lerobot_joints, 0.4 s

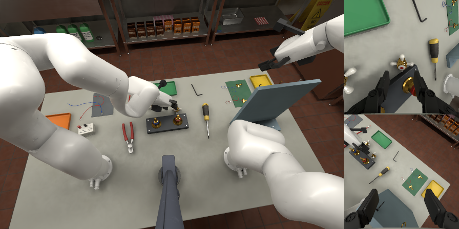R joints -23 -50 -11 141 24 79 -79, 335 -395 367, 40 38 -83, 71 -70 2, 89. L joints 26 6 28 144 94 11 -54, 336 -24 75, 11 -55 -83, -31 -81 50, 50. Camera -96 -5 789, 47 -3 -88, -7 -100 0
{"right_j1.pos": -22.6, "right_j2.pos": -49.9, "right_j3.pos": -11.1, "right_j4.pos": 141.2, "right_j5.pos": 24.4, "right_j6.pos": 79.1, "right_j7.pos": -79.3, "right_grip.pos": 100, "left_j1.pos": 25.9, "left_j2.pos": 6.2, "left_j3.pos": 28.4, "left_j4.pos": 144.2, "left_j5.pos": 93.7, "left_j6.pos": 11.2, "left_j7.pos": -53.5, "left_grip.pos": 57}

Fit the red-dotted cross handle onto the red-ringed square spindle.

{"right_j1.pos": -22.6, "right_j2.pos": -49.9, "right_j3.pos": -11.1, "right_j4.pos": 141.2, "right_j5.pos": 24.4, "right_j6.pos": 79.1, "right_j7.pos": -79.3, "right_grip.pos": 100, "left_j1.pos": 26.5, "left_j2.pos": 11.1, "left_j3.pos": 28.2, "left_j4.pos": 140.9, "left_j5.pos": 98.0, "left_j6.pos": 9.8, "left_j7.pos": -60.1, "left_grip.pos": 36}
